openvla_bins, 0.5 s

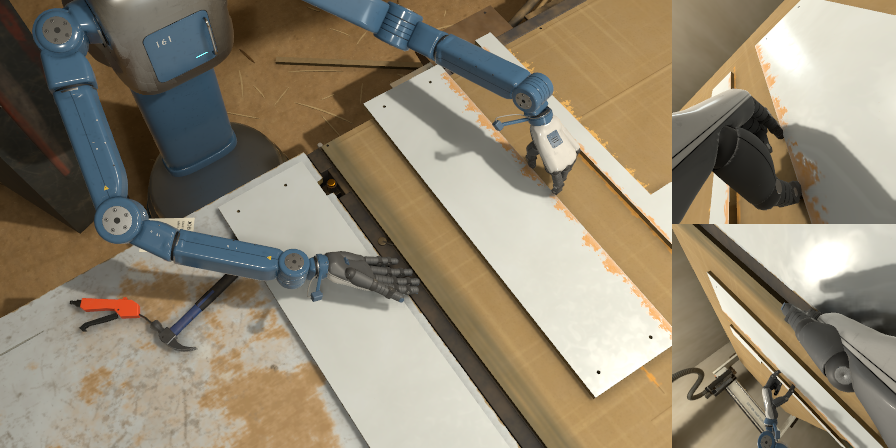R 164 74 1774, 84 -49 -23, 50 54 68, 41, tips 79 148 105, 38 204 138, 6 217 145, -25 204 139, -57 175 121. L 582 -133 1990, 10 42 90, -55 -73 41, 52, tips 16 -18 176, 21 -119 179, 8 -62 105, -14 -57 94, -30 -55 85. Camera 1768, -5 -46 -89

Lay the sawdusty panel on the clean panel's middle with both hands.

131 126 129 128 128 127 81 128 128 128 128 128 128 128 128 129 127 130 125 128 128 128 84 155 117 99 88 149 141 130 137 128 129 121 127 128 128 128 128 128 128 128 128 128
